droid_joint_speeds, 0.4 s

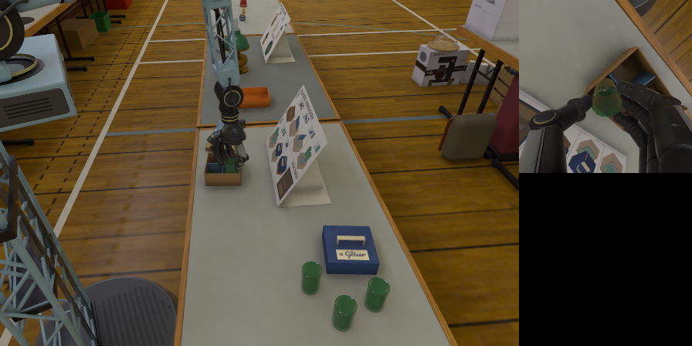R joints -9 70 0 106 18 5 -116, 608 99 93, -1 3 -100, -30 95 3, 48, tips 0 -34 175, 30 26 176, 0 37 178, -30 26 176. Torso joints 813. Base. Camera 208 -919 893, 35 70 -62, 89 -46 -1

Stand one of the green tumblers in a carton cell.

[0.00, 0.01, 0.00, -0.01, 0.00, 0.00, 0.00, 0.79, 0.000, 0.000, 0.000, 0.000, 0.000, 0.000, 0.000, 0.003, 0.000, 0.000, 0.000, 0.000, 0.000, 0.000, 0.000, 0.000]
